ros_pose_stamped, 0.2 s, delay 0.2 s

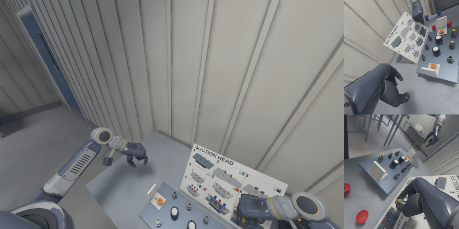R 349 -216 158, 0 0 -100, 11 99 0, 1, tips 15 35 124, 16 57 126, 6 45 63, -10 42 56, -22 42 51. L 423 272 242, 0 0 -100, -50 87 0, 22, tips 15 -21 124, 15 -73 125, 6 -43 74, -10 -40 66, -21 -39 60. Base. Camera 119 23 766, 82 21 -54, 25 -97 0
right_pose: {position: {x: 0.3494, y: -0.2165, z: 0.1576}, orientation: {x: -0.053, y: -0.999, z: 0.002, w: 0.000}}
right_gripper: {position: 0.0008}
right_thumb: {thumb_x: 0.0145, thumb_y: 0.0352, thumb_z: 0.1241}
right_index: {index_x: 0.0159, index_y: 0.0566, index_z: 0.1257}
right_middle: {middle_x: 0.0065, middle_y: 0.0455, middle_z: 0.0625}
right_ring: {ring_x: -0.0098, ring_y: 0.0419, ring_z: 0.0560}
right_little: {little_x: -0.0220, little_y: 0.0419, little_z: 0.0511}
left_pose: {position: {x: 0.4226, y: 0.2725, z: 0.2422}, orientation: {x: -0.258, y: 0.966, z: 0.000, w: 0.001}}
left_gripper: {position: 0.0219}
left_thumb: {thumb_x: 0.0154, thumb_y: -0.0212, thumb_z: 0.1245}
left_index: {index_x: 0.0148, index_y: -0.0729, index_z: 0.1254}
left_middle: {middle_x: 0.0062, middle_y: -0.0433, middle_z: 0.0740}
left_ring: {ring_x: -0.0099, ring_y: -0.0400, ring_z: 0.0661}
left_little: {little_x: -0.0211, little_y: -0.0388, little_z: 0.0596}
base: {forward: 0.0000, left: 0.0000, turn_left: 0.000}

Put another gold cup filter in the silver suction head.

right_pose: {position: {x: 0.3391, y: -0.1255, z: 0.1619}, orientation: {x: 0.093, y: -0.996, z: -0.001, w: -0.002}}
right_gripper: {position: 0.0000}
right_thumb: {thumb_x: 0.0167, thumb_y: 0.0487, thumb_z: 0.1196}
right_index: {index_x: 0.0183, index_y: 0.0426, index_z: 0.1206}
right_middle: {middle_x: 0.0065, middle_y: 0.0454, middle_z: 0.0623}
right_ring: {ring_x: -0.0099, ring_y: 0.0414, ring_z: 0.0565}
right_little: {little_x: -0.0215, little_y: 0.0415, little_z: 0.0516}
left_pose: {position: {x: 0.4226, y: 0.2724, z: 0.2422}, orientation: {x: -0.258, y: 0.966, z: 0.000, w: 0.002}}
left_gripper: {position: 0.0217}
left_thumb: {thumb_x: 0.0153, thumb_y: -0.0213, thumb_z: 0.1244}
left_index: {index_x: 0.0147, index_y: -0.0734, index_z: 0.1253}
left_middle: {middle_x: 0.0061, middle_y: -0.0435, middle_z: 0.0743}
left_ring: {ring_x: -0.0099, ring_y: -0.0400, ring_z: 0.0656}
left_little: {little_x: -0.0207, little_y: -0.0389, little_z: 0.0598}
